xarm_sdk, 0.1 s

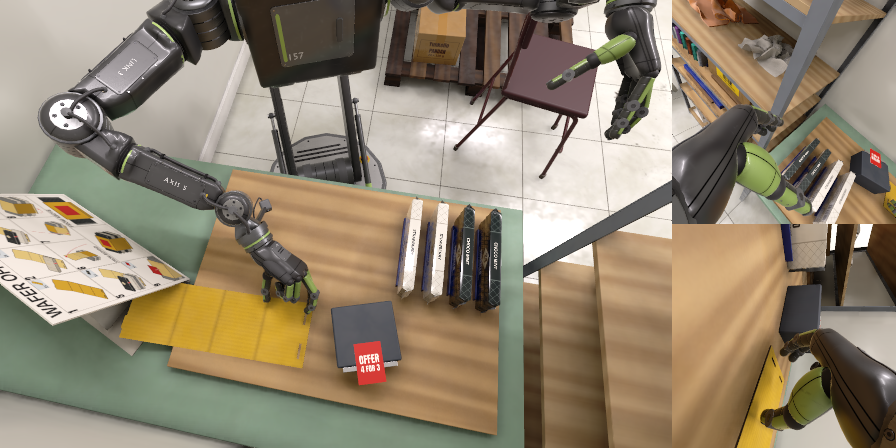R 587 -163 52, 68 -23 -70, 40 91 8, 75, tips 15 2 124, 24 92 126, 6 92 125, -10 40 66, -21 40 59. L 446 368 345, 37 -69 -62, -80 -58 17, 96, tips 15 12 123, 21 -106 124, 4 -106 125, -13 -107 122, -28 -104 102. Base. Camera 737 -72 797, -37 5 -93, 20 98 -2
right.set_servo_cartesian([586.7, -162.5, 51.7, 173.3, 45.3, 151.6])
right.set_gripper_position(668)
right.move_thumb(15.1, 1.5, 124.0)
right.move_index(23.8, 91.9, 125.9)
right.move_middle(6.0, 92.0, 125.4)
right.move_ring(-9.7, 40.3, 66.1)
right.move_little(-20.9, 39.5, 59.2)
left.set_servo_cartesian([446.0, 368.0, 345.4, 164.7, -50.1, -42.0])
left.set_gripper_position(850)
left.move_thumb(15.0, 12.0, 123.1)
left.move_index(21.1, -105.6, 124.2)
left.move_middle(4.0, -106.2, 125.3)
left.move_ring(-12.6, -106.9, 121.5)
left.move_little(-28.2, -104.4, 102.2)
base.move(0.0, 0.0, 0.0)

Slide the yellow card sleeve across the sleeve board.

right.set_servo_cartesian([586.6, -161.7, 40.7, 173.2, 45.4, 151.6])
right.set_gripper_position(670)
right.move_index(23.8, 92.1, 125.9)
right.move_middle(6.0, 92.2, 125.4)
right.move_ring(-9.8, 40.3, 66.7)
right.move_little(-21.5, 39.5, 58.9)
left.set_servo_cartesian([445.5, 368.0, 345.3, 164.8, -50.1, -42.1])
